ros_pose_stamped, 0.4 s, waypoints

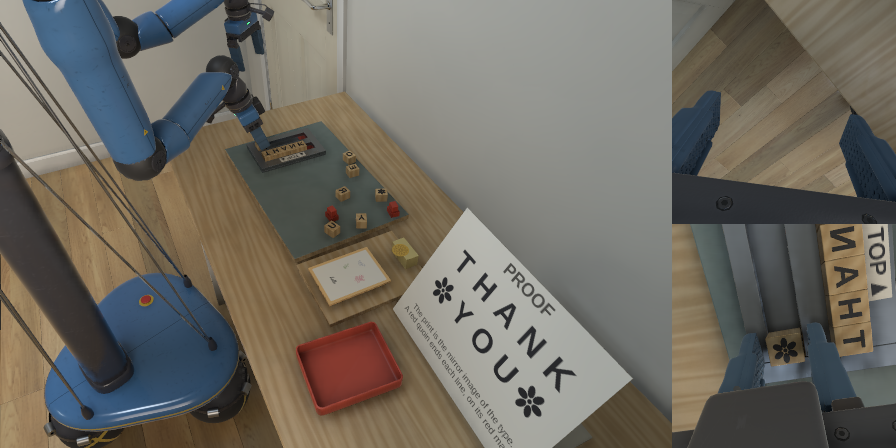R 473 -80 53, 31 -9 -95, -29 -96 0, 37. L 612 143 159, 9 -4 -100, -93 -35 -7, 94. Camera -132 -1030 817, 49 52 -70, 73 -68 0
right_pose: {position: {x: 0.4727, y: -0.0797, z: 0.0526}, orientation: {x: 0.976, y: -0.145, z: 0.160, w: 0.024}}
right_gripper: {position: 0.0366}
left_pose: {position: {x: 0.6120, y: 0.1427, z: 0.1595}, orientation: {x: -0.822, y: 0.568, z: -0.048, w: 0.008}}
left_gripper: {position: 0.0940}

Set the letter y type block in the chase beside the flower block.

right_pose: {position: {x: 0.4716, y: -0.1451, z: 0.0884}, orientation: {x: 0.969, y: -0.193, z: 0.154, w: -0.003}}
left_pose: {position: {x: 0.6121, y: 0.1427, z: 0.1596}, orientation: {x: -0.822, y: 0.568, z: -0.048, w: 0.008}}
